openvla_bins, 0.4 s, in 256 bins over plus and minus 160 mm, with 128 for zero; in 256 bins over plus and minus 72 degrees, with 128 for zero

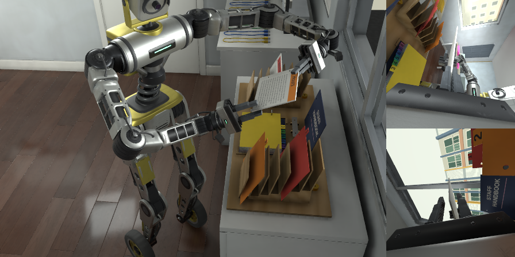R 208 -67 1365, 88 -28 -37, 44 76 48, 30. L 354 -192 1430, -69 63 -36, -44 -76 -47, 3. Base. Camera 1894, -5 -78 -62

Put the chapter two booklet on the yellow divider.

128 128 128 128 128 128 0 128 128 128 128 128 128 0 128 128 128
